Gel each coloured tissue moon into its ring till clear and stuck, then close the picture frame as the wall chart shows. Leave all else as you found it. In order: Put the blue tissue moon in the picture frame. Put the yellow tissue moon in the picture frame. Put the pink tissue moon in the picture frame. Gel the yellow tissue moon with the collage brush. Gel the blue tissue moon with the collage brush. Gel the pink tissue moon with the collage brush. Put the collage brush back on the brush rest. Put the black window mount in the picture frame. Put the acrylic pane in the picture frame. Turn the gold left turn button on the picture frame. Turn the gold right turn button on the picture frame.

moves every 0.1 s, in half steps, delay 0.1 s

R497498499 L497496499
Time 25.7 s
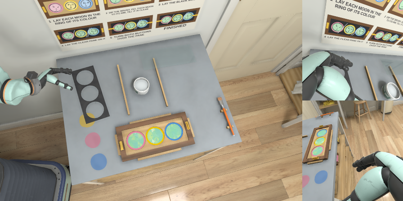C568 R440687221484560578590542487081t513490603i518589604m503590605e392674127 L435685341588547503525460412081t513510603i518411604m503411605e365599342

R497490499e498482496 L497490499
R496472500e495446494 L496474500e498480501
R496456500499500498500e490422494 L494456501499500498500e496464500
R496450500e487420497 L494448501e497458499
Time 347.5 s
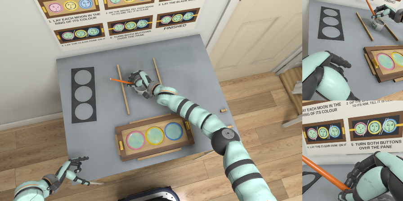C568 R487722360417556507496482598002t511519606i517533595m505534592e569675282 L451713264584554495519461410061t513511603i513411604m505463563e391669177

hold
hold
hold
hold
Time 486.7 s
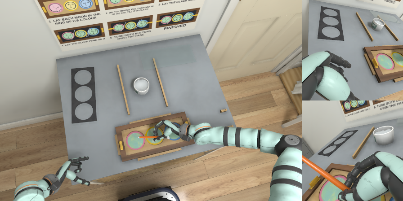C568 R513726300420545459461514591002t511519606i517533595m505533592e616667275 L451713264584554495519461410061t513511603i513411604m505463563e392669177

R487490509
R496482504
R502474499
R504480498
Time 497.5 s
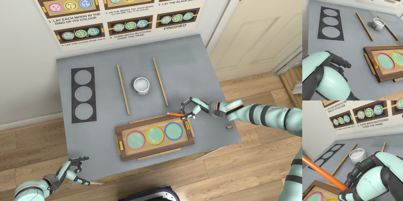C568 R540708318420545459461514591002t511519606i517533595m505533592e618633278 L451713264584554495519461410061t513511603i513411604m505463563e391669177

hold
hold
hold
hold
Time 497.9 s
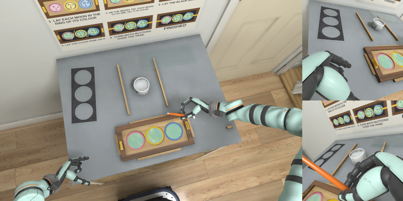C568 R540708318420545459461514591002t511519606i517533595m505533592e618633278 L451713264584554495519461410061t513511603i513411604m505463563e391669177

hold
hold
hold
hold
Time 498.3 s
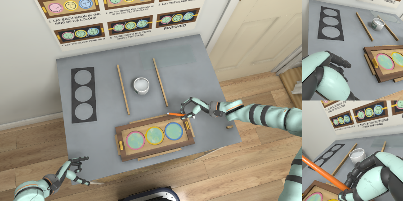C568 R540708318420545459461514591002t511519606i517533595m505533592e618633278 L451713264584554495519461410061t513511603i513411604m505463563e391669177

hold
hold
hold
hold
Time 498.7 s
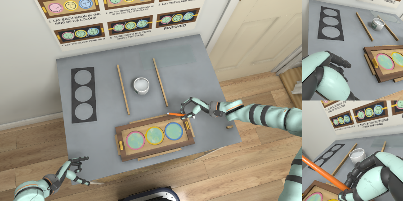C568 R540708318420545459461514591002t511519606i517533595m505533592e618633278 L451713264584554495519461410061t513511603i513411604m505463563e391669177

hold
hold
hold
hold
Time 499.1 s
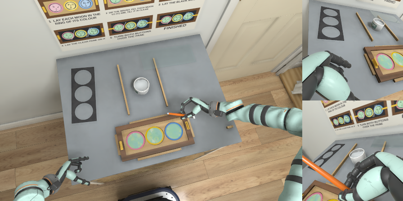C568 R540708318420545459461514591002t511519606i517533595m505533592e618633278 L451713264584554495519461410061t513511603i513411604m505463563e391669177

hold
hold
hold
hold
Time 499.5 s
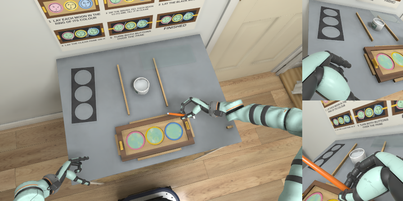C568 R540708318420545459461514591002t511519606i517533595m505533592e618633278 L451713264584554495519461410061t513511603i513411604m505463563e391669177

hold
hold
hold
hold
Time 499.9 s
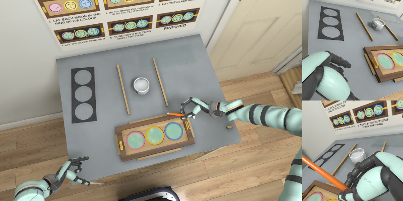C568 R540708318420545459461514591002t511519606i517533595m505533592e618633278 L451713264584554495519461410061t513511603i513411604m505463563e391669177

hold
hold
hold
hold
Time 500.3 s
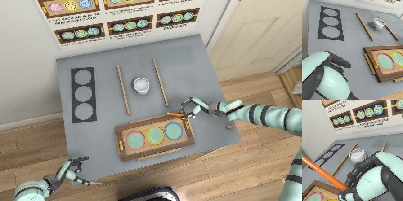C568 R540708318420545459461514591002t511519606i517533595m505533592e618633278 L451713264584554495519461410061t513511603i513411604m505463563e391669177

hold
hold
hold
hold
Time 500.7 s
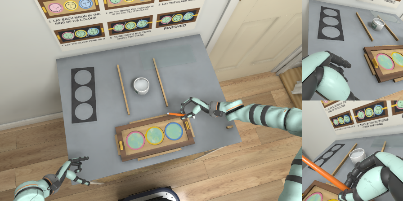C568 R540708318420545459461514591002t511519606i517533595m505533592e618633278 L451713264584554495519461410061t513511603i513411604m505463563e391669177

hold
hold
hold
hold
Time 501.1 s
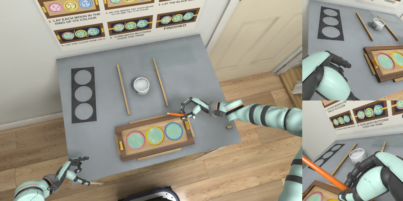C568 R540708318420545459461514591002t511519606i517533595m505533592e618633278 L451713264584554495519461410061t513511603i513411604m505463563e391669177

hold
hold
hold
hold
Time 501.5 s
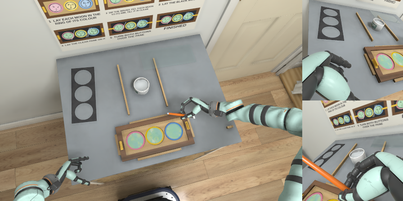C568 R540708318420545459461514591002t511519606i517533595m505533592e618633278 L451713264584554495519461410061t513511603i513411604m505463563e391669177

hold
hold
hold
hold
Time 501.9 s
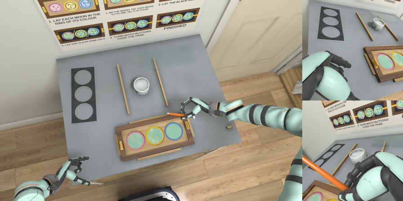C568 R540708318420545459461514591002t511519606i517533595m505533592e618633278 L451713264584554495519461410061t513511603i513411604m505463563e391669177

hold
hold
hold
hold
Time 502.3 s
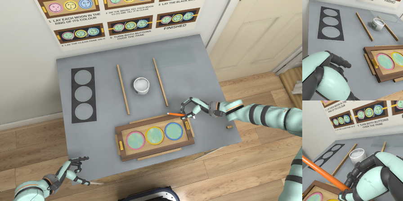C568 R540708318420545459461514591002t511519606i517533595m505533592e618633278 L451713264584554495519461410061t513511603i513411604m505463563e391669177

hold
hold
hold
hold
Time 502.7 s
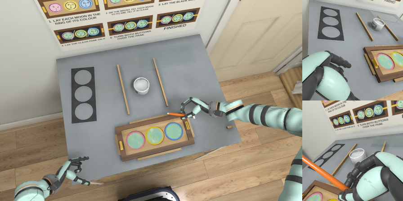C568 R540708318420545459461514591002t511519606i517533595m505533592e618633278 L451713264584554495519461410061t513511603i513411604m505463563e391669177

hold
hold
hold
hold
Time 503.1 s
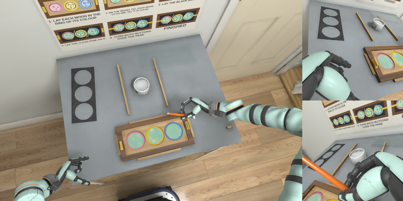C568 R540708318420545459461514591002t511519606i517533595m505533592e618633278 L451713264584554495519461410061t513511603i513411604m505463563e391669177

hold
hold
hold
hold
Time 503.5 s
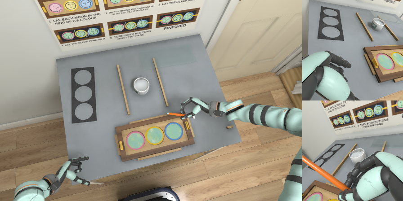C568 R540708318420545459461514591002t511519606i517533595m505533592e618633278 L451713264584554495519461410061t513511603i513411604m505463563e391669177

hold
hold
hold
hold
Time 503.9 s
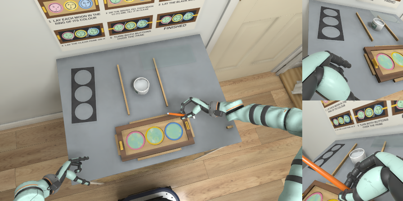C568 R540708318420545459461514591002t511519606i517533595m505533592e618633278 L451713264584554495519461410061t513511603i513411604m505463563e391669177

hold
hold
hold
hold
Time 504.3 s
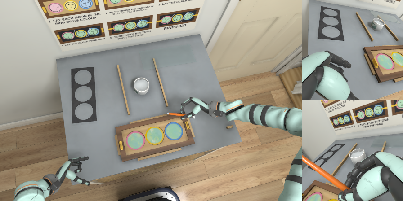C568 R540708318420545459461514591002t511519606i517533595m505533592e618633278 L451713264584554495519461410061t513511603i513411604m505463563e391669177

hold
hold
hold
hold
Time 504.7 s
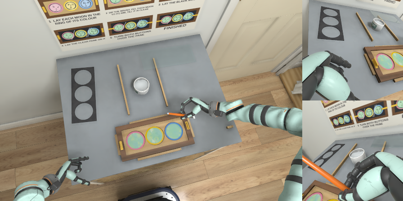C568 R540708318420545459461514591002t511519606i517533595m505533592e618633278 L451713264584554495519461410061t513511603i513411604m505463563e391669177

hold
R510498502504490498500
R519502502508482494500
R523504502512476492500e491500504
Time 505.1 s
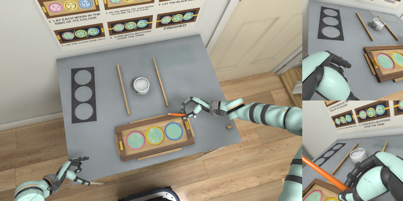C568 R542708318424547455455512589002t511519606i517533595m505533592e616632279 L451713264584554495519461410061t513511603i513411604m505463563e391669177

R526504503513472491500e494510505
R529504504515470490500e490508507
R529504504515470490500e487506509
R526504503514472493500e488510508
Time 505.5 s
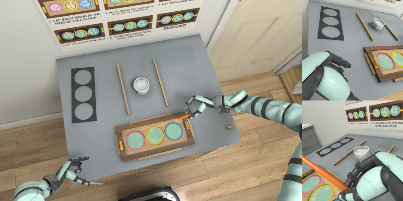C568 R548710319439558446437507577002t511519606i517533595m505533592e615634280 L451713264584554495519461410061t513511603i513411604m505463563e392669177

R525504501514472493500e490512507
R528504502515470490500e487506506
R528504502515470490500
R525504501513470491500
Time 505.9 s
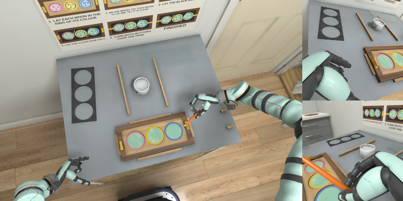C568 R555712319456568441422503562002t511519606i517533595m505533592e613635281 L451713264584554495519461410061t513511603i513411604m505463563e392669177

R525504501513472491500
R525504501515472490500e494514505
R528504502515470490500
R530504501513470491500
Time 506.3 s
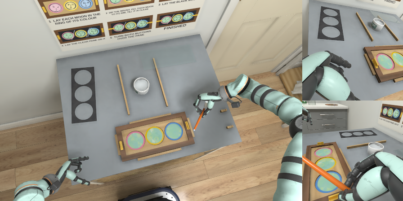C568 R561714320475577441410504543002t511519606i517533595m505533592e611637282 L451713264584554495519461410061t513511603i513411604m505463563e392669177

R527504500513472491500
R524504499516472492500
R524506499515470490500
R527506500513470491500
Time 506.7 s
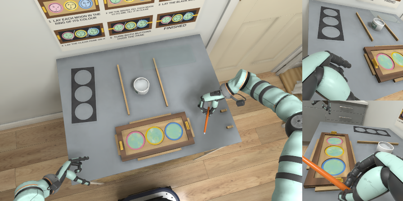C568 R568716320493584446403506522002t511519606i517533595m505533592e608637284 L451713264584554495519461410061t513511603i513411604m505463563e392669177

R527504500513470491500
R526504498515472490500e498500501
R526504498515472490500
R526506498513470491500
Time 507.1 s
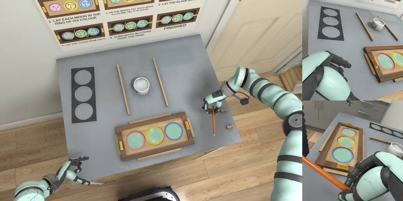C568 R573718321508589455401511504002t511519606i517533595m505533592e607637284 L451714264584554495519461410061t513511603i513411604m505463563e392669177

R529506499513470491500
R531510500515470490500
R537514502515472490500
R547528504511480495500
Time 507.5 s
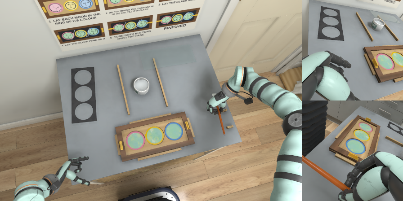C568 R581721322523592469403518483002t511519606i517533595m505533592e606636284 L451713264584554495519461410061t513511603i513411604m505463563e391669177

R555540506507488496500
R554544509503494496500
R545544509
R527538505
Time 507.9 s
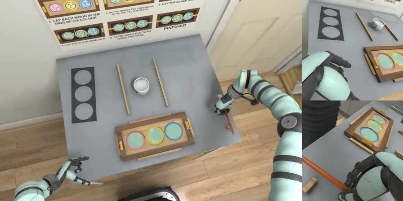C568 R593731324528592474405522475002t511519606i517533595m505533592e606646285 L451713264584554495519461410061t513511603i513411604m505463563e391669177

R511526499
R504512498
hold
hold
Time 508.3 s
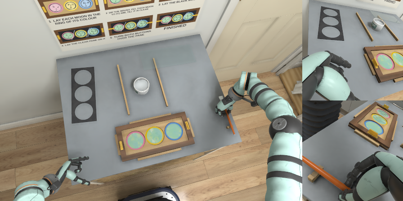C568 R595736325528592474406522476002t511519606i517533595m505533592e605650285 L451713264584554495519461410061t513511603i513411604m505463563e391669177

hold
hold
hold
hold
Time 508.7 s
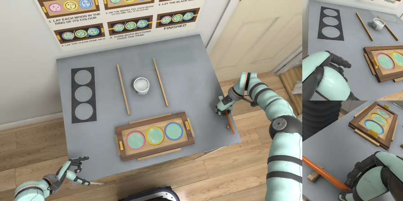C568 R595735325528592474406522476002t511519606i517533595m505533592e605650285 L451713264584554495519461410061t513511603i513411604m505463563e391669177

R499496498
hold
hold
hold
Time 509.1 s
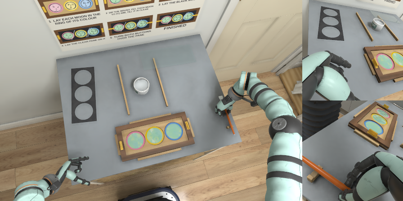C568 R594735325528592474406522476002t511519606i517533595m505533592e605650285 L451713264584554495519461410061t513511603i513411604m505463563e391669177

hold
hold
hold
hold
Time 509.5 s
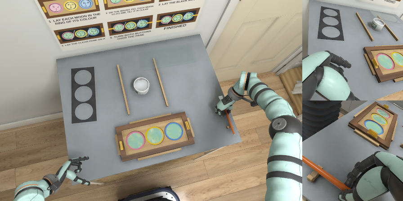C568 R594735325528592474406522476002t511519606i517533595m505533592e605650285 L451713264584554495519461410061t513511603i513411604m505463563e391669177

hold
hold
hold
hold
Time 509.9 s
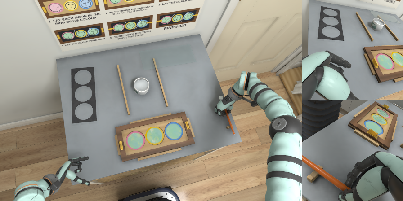C568 R594735325528592474406522476002t511519606i517533595m505533592e605650285 L451713264584554495519461410061t513511603i513411604m505463563e391669177

hold
hold
hold
hold
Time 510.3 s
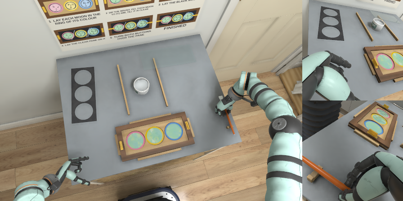C568 R594735325528592474406522476002t511519606i517533595m505533592e605650285 L451713264584554495519461410061t513511603i513411604m505463563e391669177

hold
hold
hold
hold
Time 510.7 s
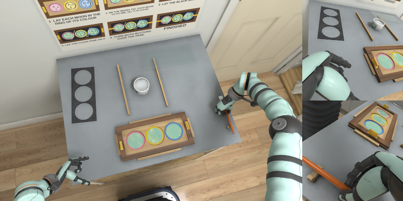C568 R594735325528592474406522476002t511519606i517533595m505533592e605650285 L451713264584554495519461410061t513511603i513411604m505463563e391669177

hold
hold
hold
hold
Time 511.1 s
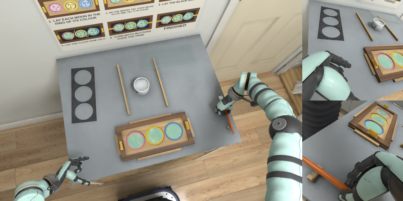C568 R594735325528592474406522476002t511519606i517533595m505533592e605650285 L451713264584554495519461410061t513511603i513411604m505463563e391669177

hold
hold
hold
hold
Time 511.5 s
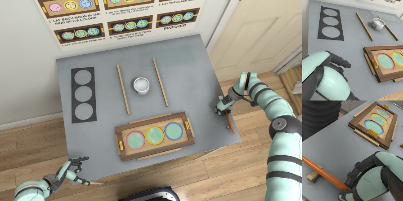C568 R594735325528592474406522476002t511519606i517533595m505533592e605650285 L451713264584554495519461410061t513511603i513411604m505463563e391669177

hold
hold
hold
hold
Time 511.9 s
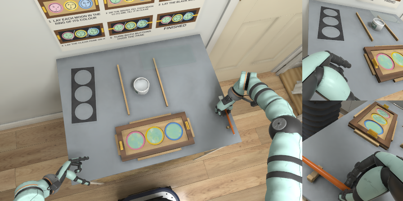C568 R594735325528592474406522476002t511519606i517533595m505533592e605650285 L451713264584554495519461410061t513511603i513411604m505463563e391669177

hold
hold
hold
hold
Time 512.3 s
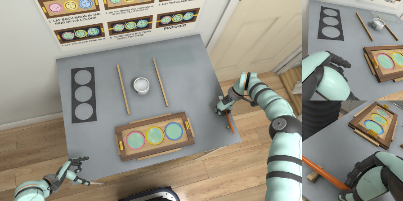C568 R594735325528592474406522476002t511519606i517533595m505533592e605650285 L451713264584554495519461410061t513511603i513411604m505463563e391669177

hold
hold
hold
hold
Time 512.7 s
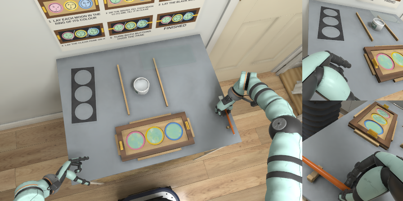C568 R594735325528592474406522476002t511519606i517533595m505533592e605650285 L451713264584554495519461410061t513511603i513411604m505463563e391669177

hold
hold
hold
R503504496
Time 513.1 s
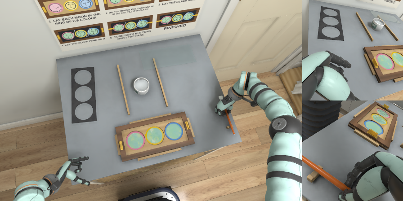C568 R594735325528592474406522476002t511519606i517533595m505533592e605650285 L451713264584554495519461410061t513511603i513411604m505463563e391669177

R504510498503500501500
R504510498
R503508496
hold
